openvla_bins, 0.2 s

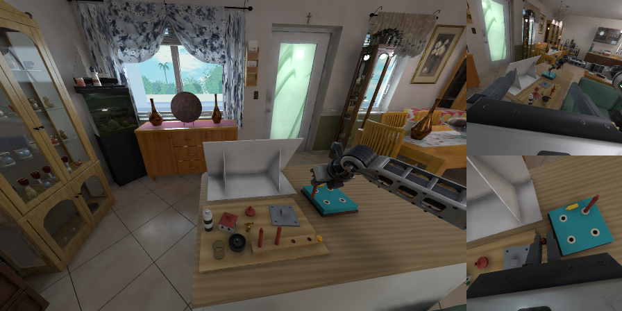R 315 100 588, -3 43 90, 100 -2 4, 10. L -308 4 201, 82 -19 54, 56 42 -71, 110. Base. Camera 493, 0 -89 -45

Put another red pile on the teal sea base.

150 114 151 128 138 134 1 128 128 128 128 128 128 255 128 128 128
